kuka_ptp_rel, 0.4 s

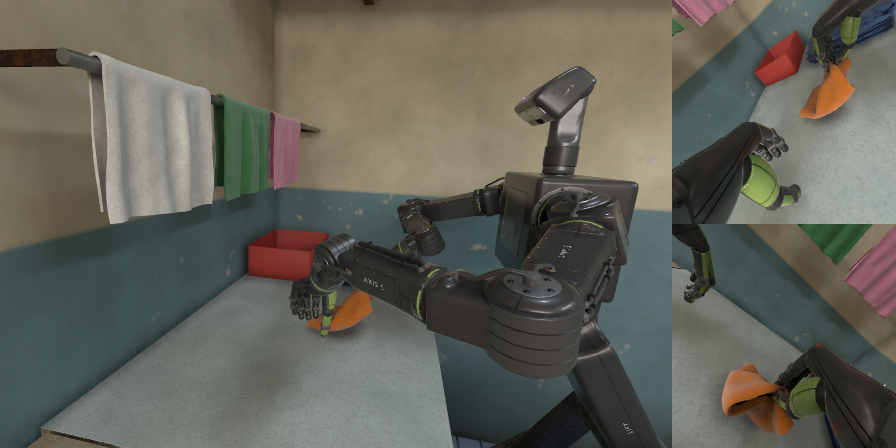R joints 73 19 -97 122 14 -104 100, 451 -9 130, 36 -2 -93, 93 -5 36, 0, tips 16 39 124, 21 55 126, 4 53 126, -13 47 121, -28 49 110. L joints 67 62 -71 100 93 -50 -21, 507 227 132, 5 -7 -100, -61 79 -9, 49, tips 14 -15 125, 21 -79 125, 4 -79 125, -13 -80 121, -28 -82 109. Torso joints 464. Base. Camera 324 858 487, 23 -95 -21, -97 -24 4

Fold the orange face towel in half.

R: PTP_REL {A1 4.15, A2 3.36, A3 5.56, A4 0.62, A5 4.70, A6 2.49, A7 -5.11}
L: GRIP(49.4)
